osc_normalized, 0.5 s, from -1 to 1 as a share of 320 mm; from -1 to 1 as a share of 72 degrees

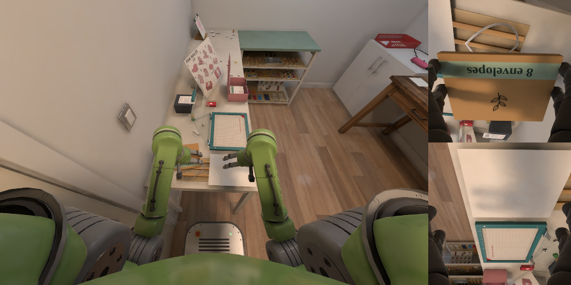R 387 -132 149, 25 0 -97, 0 100 0, 126, tips 19 -85 140, 18 85 140, -18 85 140, -18 -85 140. L 394 137 152, 25 2 -97, -14 99 -2, 126, tips 18 80 143, 18 -79 143, -18 -79 143, -18 80 142. Base. Head 0 56. Camera 103 0 728, 57 0 -82, 0 -100 0

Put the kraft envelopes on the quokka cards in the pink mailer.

[0.000, 0.000, 0.000, 0.000, 0.000, 0.000, -1.00, 0.000, 0.000, 0.000, 0.000, 0.000, 0.000, 0.000, 0.000, 0.000, 0.000, 0.000, 0.000, -0.006, -0.013, 0.002, 0.012, -0.009, -0.063, -1.00, 0.000, 0.000, 0.000, 0.000, 0.000, 0.000, 0.000, 0.000, 0.000, 0.000, 0.000, 0.000, 0.000, 0.000, 0.000, 0.000, 0.000]
